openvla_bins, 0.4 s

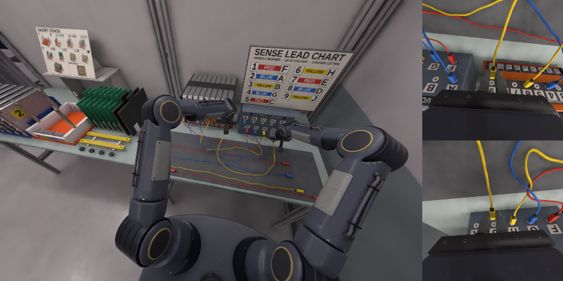R 382 -9 859, 10 20 98, -98 -15 13, 12. L 93 -100 844, 9 20 98, -98 -14 12, 12. Base. Camera 718, 0 -64 -77

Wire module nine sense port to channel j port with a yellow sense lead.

128 127 130 129 128 128 0 128 127 129 128 129 129 0 128 128 128
